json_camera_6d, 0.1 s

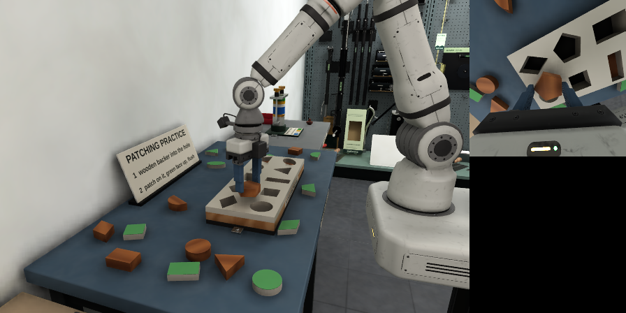R 33 67 816, 1 95 31, 65 -24 72, 56. Base. Camera 420, -1 -95 -32
{"arm": {"position": [0.033, 0.067, 0.816], "rotation": [-0.756, -0.194, 0.625, 0.655, -0.242, 0.716], "gripper": 0.056}, "base": [0.000, 0.000, 0.000]}

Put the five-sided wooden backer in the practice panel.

{"arm": {"position": [0.019, 0.053, 0.867], "rotation": [-0.778, -0.187, 0.600, 0.628, -0.256, 0.735], "gripper": 0.052}, "base": [0.000, 0.000, 0.000]}
